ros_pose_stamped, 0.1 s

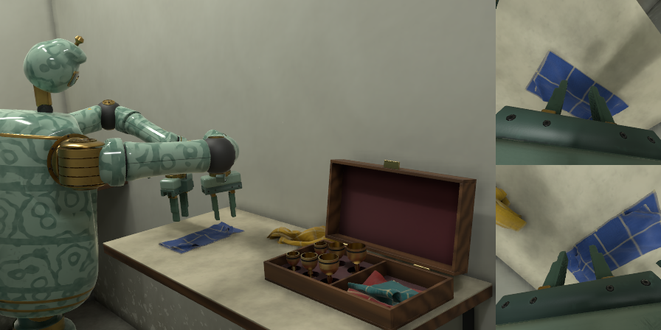R 557 -60 74, 2 -2 -100, -95 32 -3, 38. L 465 44 74, 0 0 -100, 89 46 0, 38. Base. Camera -373 -1504 586, 57 80 -21, 80 -59 -8
right_pose: {position: {x: 0.5569, y: -0.0595, z: 0.0743}, orientation: {x: -0.583, y: 0.813, z: -0.015, w: 0.003}}
right_gripper: {position: 0.0383}
left_pose: {position: {x: 0.4655, y: 0.0439, z: 0.0738}, orientation: {x: 0.518, y: 0.856, z: 0.001, w: 0.002}}
left_gripper: {position: 0.0378}
base: {forward: 0.0000, left: 0.0000, turn_left: 0.000}

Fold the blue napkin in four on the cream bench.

right_pose: {position: {x: 0.5557, y: -0.0614, z: 0.0751}, orientation: {x: -0.587, y: 0.809, z: -0.015, w: 0.003}}
left_pose: {position: {x: 0.4678, y: 0.0471, z: 0.0746}, orientation: {x: 0.524, y: 0.851, z: 0.000, w: 0.002}}
left_gripper: {position: 0.0408}
